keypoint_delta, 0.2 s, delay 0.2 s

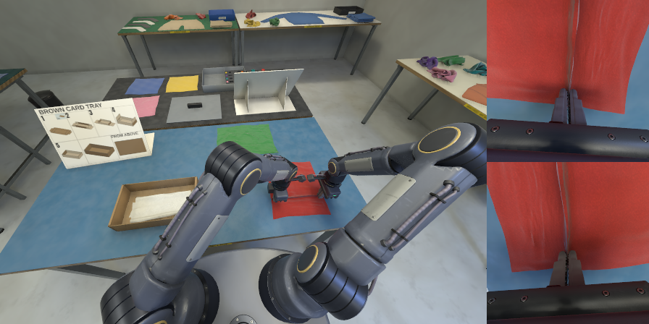R 353 722 377, 0 100 0, -8 0 100, 2. L 145 722 362, 0 100 0, 7 0 -100, 2. Base. Camera 735, 0 78 62, 100 0 0

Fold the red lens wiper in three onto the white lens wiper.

R501470500498499504499499495 L500470499499500504500500495 B500500500
